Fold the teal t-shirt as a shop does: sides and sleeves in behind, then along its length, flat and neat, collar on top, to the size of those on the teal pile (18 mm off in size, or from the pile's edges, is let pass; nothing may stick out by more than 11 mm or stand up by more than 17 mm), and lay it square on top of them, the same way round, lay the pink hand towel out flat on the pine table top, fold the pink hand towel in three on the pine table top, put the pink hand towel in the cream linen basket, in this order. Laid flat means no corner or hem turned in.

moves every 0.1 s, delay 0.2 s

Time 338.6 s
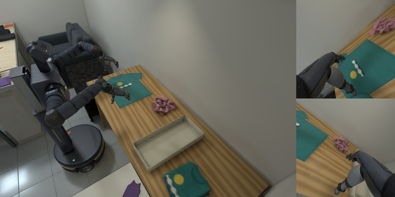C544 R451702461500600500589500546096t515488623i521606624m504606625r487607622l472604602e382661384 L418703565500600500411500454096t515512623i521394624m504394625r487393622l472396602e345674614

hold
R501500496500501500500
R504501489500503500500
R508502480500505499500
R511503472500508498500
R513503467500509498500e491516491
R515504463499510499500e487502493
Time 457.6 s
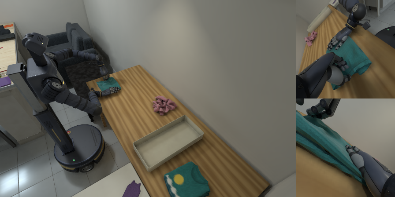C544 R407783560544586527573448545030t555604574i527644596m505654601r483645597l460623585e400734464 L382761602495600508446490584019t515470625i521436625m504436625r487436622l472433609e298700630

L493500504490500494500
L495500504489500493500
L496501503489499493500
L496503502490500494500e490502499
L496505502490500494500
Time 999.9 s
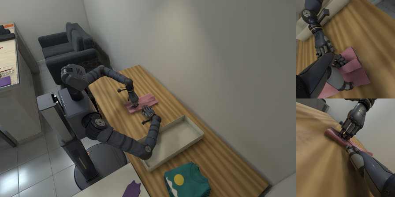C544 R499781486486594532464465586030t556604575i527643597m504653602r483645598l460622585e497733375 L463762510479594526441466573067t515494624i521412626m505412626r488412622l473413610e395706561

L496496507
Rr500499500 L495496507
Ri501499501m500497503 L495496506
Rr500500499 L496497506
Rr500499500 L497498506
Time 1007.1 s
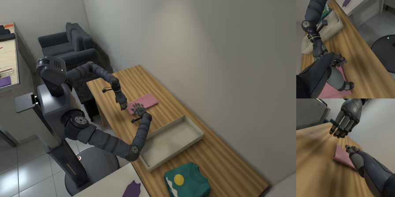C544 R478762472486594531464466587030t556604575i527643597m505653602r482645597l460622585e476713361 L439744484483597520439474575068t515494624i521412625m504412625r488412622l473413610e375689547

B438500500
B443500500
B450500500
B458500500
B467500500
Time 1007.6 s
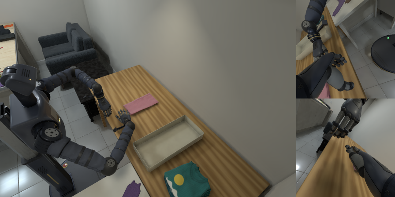C544 R449762453487594532464466587030t556604575i527643597m505653602r482645597l460622585e447713343 L410743465484597520439474575068t515494624i521412625m504412625r488412622l473413610e346689528

B479500500
B491500500
hold
hold
hold
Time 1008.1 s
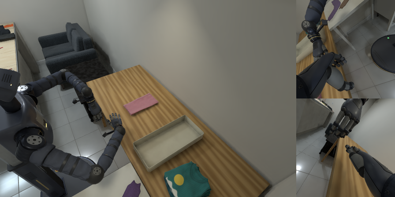C544 R436762444487594532464466587030t556604575i527643597m505653602r482645597l460622585e434713334 L397743456484597520439474575068t515494624i521412625m504412625r488412622l473413610e333689519

hold
R500499500500502500500 L495496505499498499500
R502499502500504500500 L491492512498496498500
R503499504500505500500 L486488519497494496500
R503499506500506500500 L482485524496493495500
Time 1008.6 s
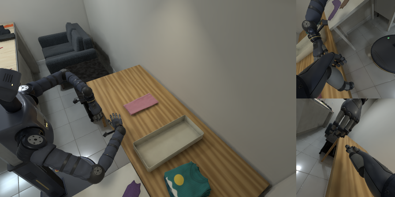C544 R437762444487594532465466587030t556604575i527643597m505653602r482645597l460622585e434713334 L396743457484597519438475575068t515494624i521412625m504412625r488412622l473413610e332689520

R503498507500508499500 L478483527494491494500
R504498508500509499500 L476482528494490494500
R506499509500510500500 L476483528494490494500
R506499511501510500500 L476485527494489494500
R506500512500511500500 L475487524496489494500
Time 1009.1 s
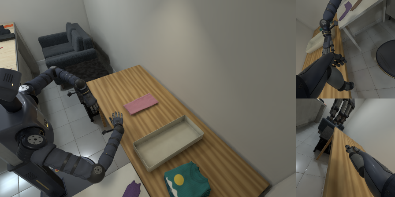C544 R439761448492594533477466591030t556604575i527643597m505653602r482645597l460622585e435711334 L386735470492599509426488566068t515494624i521412625m504412625r488412622l473413610e307686526

R506501513500512500500 L473487522497489493500
R507501515500512499500 L471488521497488493500
R506501517500511499500 L471488520497488493500
R506501519500512500500 L471489518497488493500
R507502520500512500500 L470490518497488493500
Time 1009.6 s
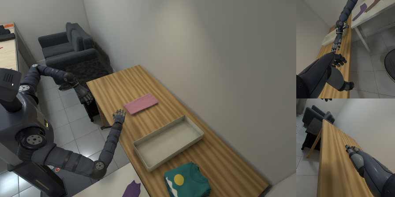C544 R443762455499594534497466594030t556604575i527643597m505653602r482645597l460622585e437710339 L372727483504600500413504548068t515494624i521412625m504412625r488412622l473413610e275680523

R507502521500512500500 L471490517497488493500
R507502521500513499500 L473491517497489493500e456485466
R507503521500513499500 L476493517497489493500
R508503522500512500500 L479494518497488493500
R509503524500512500500 L483495518497488493500
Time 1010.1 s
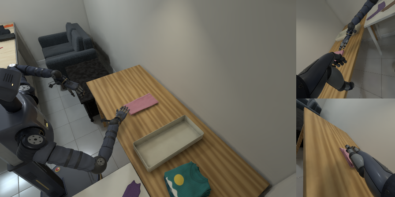C544 R447763467506594533518466592030t556604575i527643597m505653602r482645597l460622585e433719349 L357721493519598497406519527068t515494624i521412625m504412625r488412622l473413610e246670506

R509504525500513499500 L486495519498489493500
R510504527500514499500 L487496521499490494500
R511504529500514499500e484508537 L487496521499491495500
R512505530500515499500e484504540 L488496520500491496500
R513506530500515499500 L490497518500491496500
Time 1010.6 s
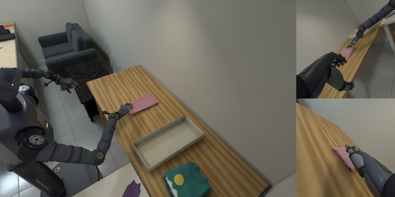C544 R452764480514594531540466585030t556604575i527643597m505653602r482645597l460622585e426727365 L348718503533594499406533505068t515494624i521412625m504412625r488412622l473413610e233666490

R512507527500514499500 L492498514500491495500
R510509522500514499500 L494499509500491495500
R508515516500511499500 L497499504500494497500
R506521510500506499500e489495521
R504523506500503500500e496493514
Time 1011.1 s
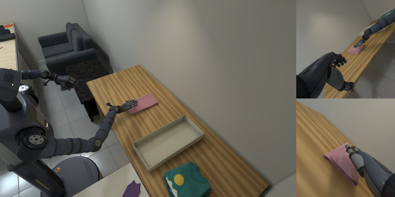C544 R459768495522594525562466571030t556604575i527643597m505653602r482645597l460622585e416727386 L343717512541591505410541489068t515494624i521412625m504412625r488412622l473413610e228667482

R503519503500502500500e498494510 L501500500500500500500
R502510501e499496506 L500500500
R500503500
hold
hold
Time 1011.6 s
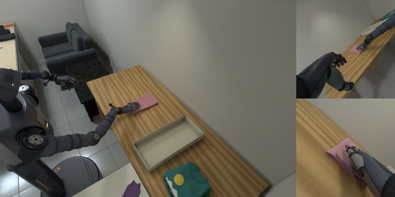C544 R461778499524594524567466567030t556604575i527643597m505653602r482645597l460622585e412724394 L343716513542591506410542487068t515494624i521412625m504412625r488412622l473413610e228666482

R500503500
R500507500e500498502
R500507500e501497502
R501504500e502497501
Re501498500
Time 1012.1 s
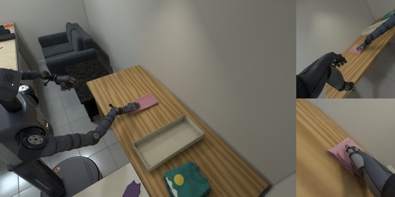C544 R460780499524594524567466567030t556604575i527643597m505653602r482645597l460622585e412724395 L342716513542591506410542487068t515494624i521412625m504412625r488412622l473413610e228666482

hold
R500501499
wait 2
R500501500
R500502500m499500501
R500502500
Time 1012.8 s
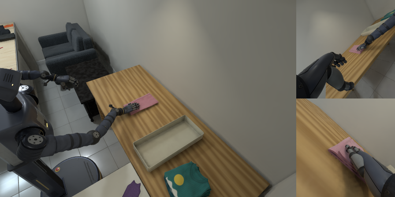C544 R461781499524594524566466567030t556604575i527644597m505654601r482645597l460622585e413723395 L342716513542591506410542487068t515494624i521412625m504412625r488412622l473413610e228666482

Rm499499502
R500502500i499499501m500499501
Rm500500499r500499501
hold
hold
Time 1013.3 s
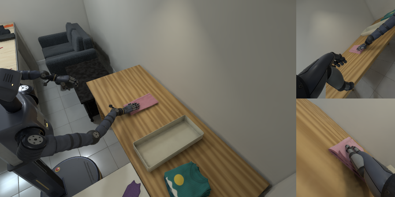C544 R461781499525594524566466567031t556604575i527644596m504654602r482645597l460623585e412724395 L342716513542591506410542487068t515494624i521412625m504412625r488412622l473413610e228666482

Rm500501498
hold
R500503499i500499501m500501497
hold
Rm501501497
Rm501501496r500499501
Rm501503494
Ri500499502m500503493
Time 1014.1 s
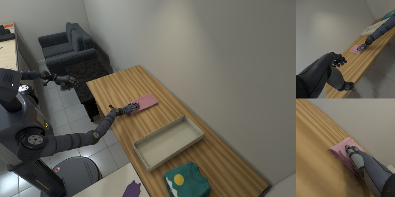C544 R460781499525594524566465566030t556604575i526644596m504653602r482645597l460623585e412724395 L342716513542591506410542487068t515494624i521412625m504412625r488412622l473413610e228666482

Rm500500498
Rm500500501r500499502
Ri500498502m500499504
R501502500i500499501m500499503r500498502
Ri500498501m500497505
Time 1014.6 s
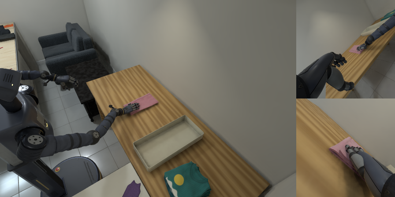C544 R460782499525594524566465566032t556604575i527644596m504656596r482646597l460623585e412724395 L342716513542591506410542487068t515494624i521412625m504412625r488412622l473413610e228666482

Ri500498502m500497504
Ri500498502m500497504
Rm500497503
R500503499
hold
Rm500497503r500499502
hold
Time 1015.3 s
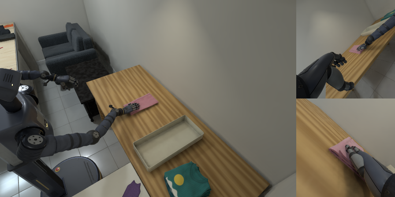C544 R461782499525594525566465566030t556604575i527644596m504654601r482645597l460623585e412724395 L342716513542591506410542487068t515494624i521412625m504412625r488412622l473413610e228666482

Ri500498503
hold
Rm500497504r500499501
R498503497r500499500
R494503494e504502492
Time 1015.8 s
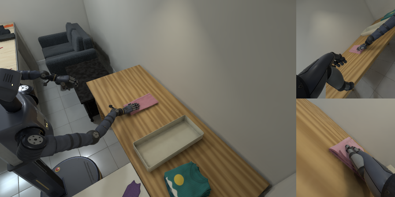C544 R461782499525594525566465566030t556604575i527643597m504654601r482645598l460623585e412724395 L342716513542591506410542487068t515494624i521412625m504412625r488412622l473413610e228666482

R490503492i500498502e508502488
R487503490e507505485
R484503488r500499502e504509482
R482503486e503510481
R482503486r500498502e502509482
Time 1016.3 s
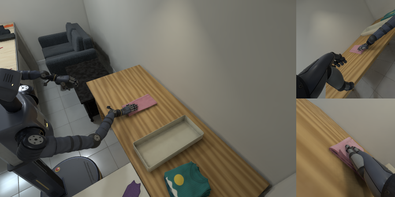C544 R456782495525594525566465566030t556604575i527644597m504654602r482645597l460623585e415726390 L342716513542591506410542487068t515494624i521412625m504412625r488412622l473413610e228666482

R482503486m500496504e501509483
R482503486i501497502e501509484
R482503486499500501500e500508485
R482503486i501498501e499507486
R482503486e499507486
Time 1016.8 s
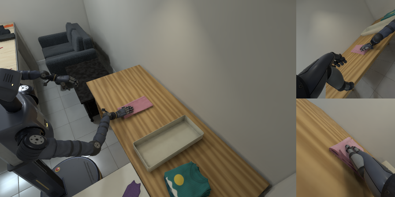C544 R446782488525594525566465566029t556604575i527643597m504653602r482644597l460623585e416731380 L342716513542591506410542487068t515494624i521412625m504412625r488412622l473413610e228667482

R481503486i500498502e499507487
R482503486
R482503486i500498503r500499501
R482503486
R481503487i500499502m500498503
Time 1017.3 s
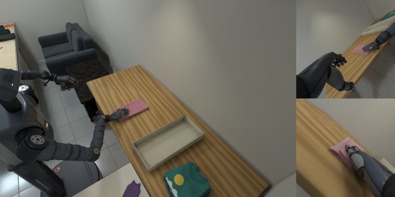C544 R437781481525593525566464566029t556604575i527642597m504653602r482644597l460623585e415735372 L342716513542591506410542487068t515494624i521412625m504412625r488412622l473413610e228666482

R482503486r500500501
R482503486
R482503486r500499502
R482503486
R482503486m500496504
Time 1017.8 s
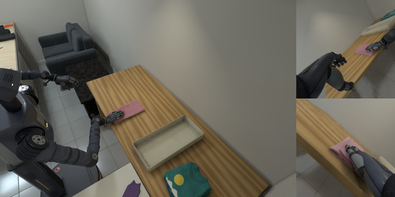C544 R427782473525594525566465566030t556604575i527644597m504654602r482646597l460623585e413739366 L342716513542591506410542487068t515494624i521412625m504412625r488412622l473413610e228666482

R481503486
R481503486
R483503487
R485503489
R488503491r500499501
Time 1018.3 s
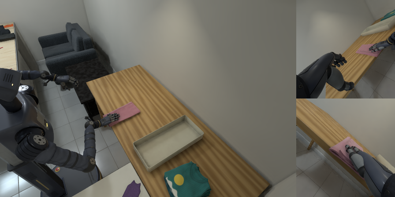C544 R417782466525593525566465566030t556604575i527643597m504653602r482645598l460623585e410743359 L342716513542591506410542487068t515494624i521412625m504412625r488412622l473413610e228666482

R491503493
Rr500498501
hold
hold
hold
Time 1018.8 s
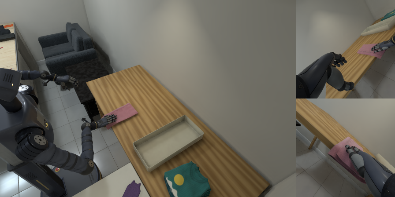C544 R413782463525593525566464566030t556604575i527643597m504653602r482645597l460623585e407744356 L342716513542591506410542487068t515494624i521412625m504412625r488412622l473413610e228666482

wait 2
R499494499
R499485499
R498480498501501499500i500499501r500500501
R494480497504501496500i500501499m500501499r500501499e501499498
R483485490507501492500m500503497e494505491
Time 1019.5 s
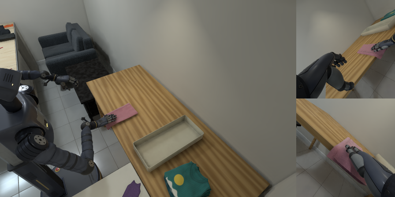C544 R413779463525594524566465566028t556604575i527642598m504651605r482643598l460623585e408744356 L342716513542591506410542487068t515494624i521412625m504412625r488412622l473413610e228666482

R473489484510502488500e484511485
R469494483512502487500i500501499e479512485
R471498484512502487500e480511486
R477503486512503487500e481509489
R482505488511503487500e484507492
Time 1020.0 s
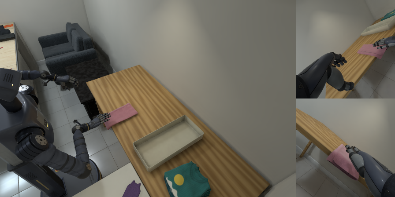C544 R403771457540584537561445557030t556604575i527643597m504653602r482644597l460623585e403747351 L342716513542591506410542487068t515494624i521412625m504412625r488412622l473413610e228666482

R486506489510502488500
R489508490509502490500
R493507493507502492500
R496506496505501494500
R498504498
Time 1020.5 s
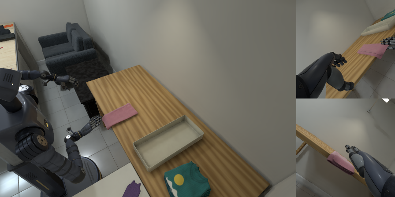C544 R394772451559563550548422541030t556604575i527644597m504653602r482644597l460623585e394751346 L342716513542591506410542487068t515494624i521412625m504412625r488412622l473413610e228666482

hold
R500500499500500500500
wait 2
Rt510493504i499495506m500498502r500500501
Rt523468520i497488513m500488510r501495506l501499502
Rt514438538i495472522m500473518r503487512l503497504
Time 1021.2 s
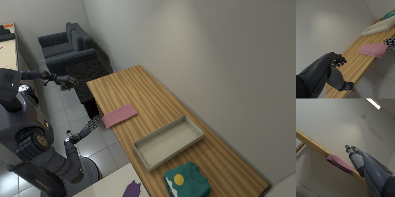C544 R393774449563557552544418537030t556604575i527644597m504653602r482644597l460623585e393752346 L342716513542591506410542487068t515494624i521412625m504412625r488412622l473413610e228666482

Rt480415545i496472519m500464517r504473519l507491510
Rt441414530i497480512m500471512r504476515l510485514
Rt450444513i499490505m500481506r502483509l508488510
Rt466470499m500490503r501487505
Rm500495500l502496503
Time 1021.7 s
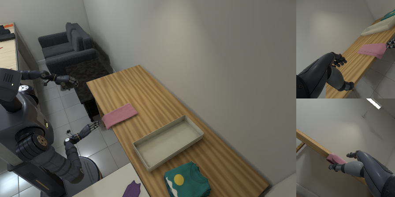C544 R393774449563557552544418537081t550517624i522610623m504616623r486620616l467614595e393752346 L342716513542591506410542487068t515494624i521412625m504412625r488412622l473413610e228666482

Rt493495498
Rr500498501
hold
hold
hold
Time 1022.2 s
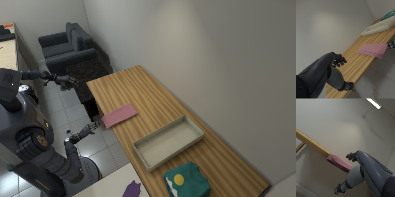C544 R393774449563557552544418537096t515488623i521606624m504607625r487607621l472605602e393752346 L342716513542591506410542487068t515494624i521412625m504412625r488412622l473413610e228666482

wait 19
R502500502501500499500t500509502i500494502m500496501r500496500l500497502
R505501504502500498500t500511502i500491502m500487501r500488500l500491505
R507502506502501497500i500491501r500488500
R509502507503501496500t500506501i500496500m499490500r500495500l501492504
R510501508504500496500t500504500i500497500r500496500
R511502509504500495500t500503500i500496500
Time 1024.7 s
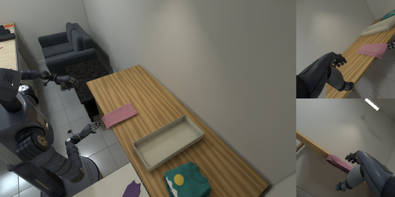C544 R395774451565554553542416535084t515497625i521597626m505596626r487597622l472598606e393752348 L342716513542591506410542487068t515494624i521412625m504412625r488412622l473413610e228666482

R512502509504501495500
R512501509504501496500t500499500i500502500
R512499509503501496500t500505500i499500500m500498499
R512499509502501496500t500501500i500499500m501500500
R512499509502501497500t500505500i500497500m500499500
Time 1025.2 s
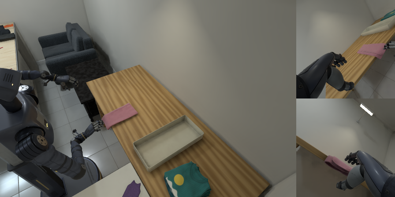C544 R402774456570544556534410528077t515501625i521593626m504592626r487593622l473593608e394751353 L342716513542591506410542487068t515494624i521412625m504412625r488412622l473413610e228666482

R512498509503501498500t500498500m500501500e505497511
R513498508502501498500
R512499508
R511498508
R510498507
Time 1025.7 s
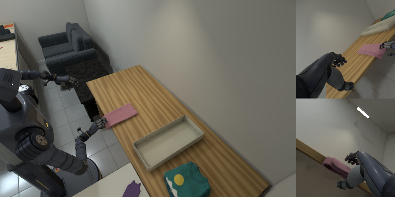C544 R409773461573538557530407523074t515503625i521592626m504591625r487593622l473593608e396750358 L342716513542591506410542487068t515494624i521412625m504412625r488412622l473413610e228666482

R508499505
R506499504
hold
hold
hold
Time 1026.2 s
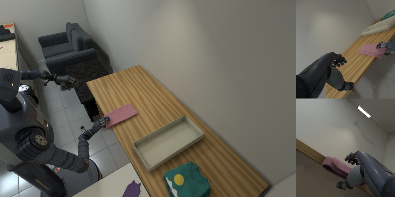C544 R414773465574537556530407523075t515502625i521592626m504592625r487593622l473593608e397749361 L342716513542591506410542487068t515494624i521412625m504412625r488412622l473413610e228666482

hold
hold
R499500499
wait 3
Rt500503500i500497500m500495500r500495500l500496501
R500499500
R500498499m500495500r500495500l500495501
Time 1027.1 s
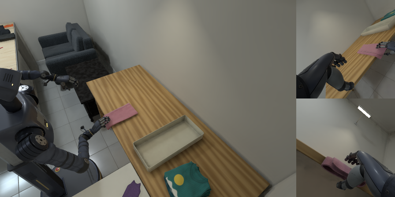C544 R414773465574538556530407523075t515502625i521592626m504592625r487593622l473593608e397749361 L342716513542591506410542487068t515494624i521412625m504412625r488412622l473413610e228666482

R500498499t500503500i500497500m500495500r500495500l500493501
Rm500495500r500495500
R499498500t500503500i500497500m500495500r500495500l500495500
Rt500503500i500497500m500495500r500495500l500496500
R500499499t500503500i500497500m500495500r500495500l500496500
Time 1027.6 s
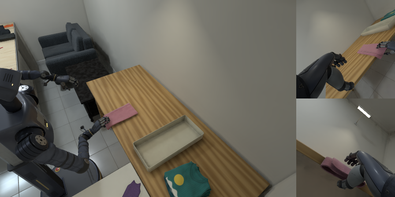C544 R413772464574538556530407523065t515506625i521587626m504584625r487585622l473584610e397749360 L342716513542591506410542487068t515494624i521412625m504412625r488412622l473413610e228666482

R500499499t500503500i500497500m500495500r500495500l500496500
R499498499t500503500i500496500m500495500r500495500l500496500
Rt500504500m500495500r500495500l500496500
R500499500t500504500i500496500m500495500r500495500l500496500
R500498500t500504500i500495500m500495500r500495500l500496500
